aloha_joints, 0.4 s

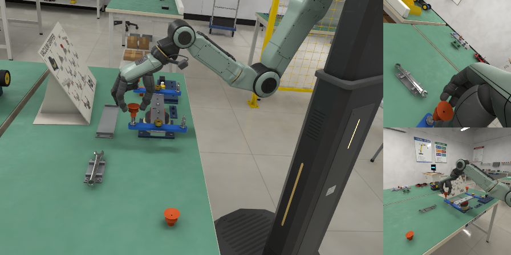R joints -74 15 107 -2 -82 1, 231 571 965, 5 5 -100, 30 95 6, 37, tips 19 25 148, 32 82 150, 7 82 150, -14 50 71. Torso joints 703. Base. Camera -626 1004 1432, 69 -54 -48, -56 -82 11
[-1.297, 0.269, 1.868, -0.043, -1.427, 0.009, 0.32, 0.019, 0.025, 0.148, 0.032, 0.082, 0.150, 0.007, 0.082, 0.150, -0.014, 0.050, 0.071, 0.703, 0.000, 0.000, 0.000]

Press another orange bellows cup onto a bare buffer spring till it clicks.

[-1.297, 0.269, 1.867, -0.042, -1.429, 0.009, 0.47, 0.019, 0.019, 0.148, 0.031, 0.092, 0.149, 0.008, 0.093, 0.150, -0.014, 0.049, 0.078, 0.703, 0.000, 0.000, 0.000]
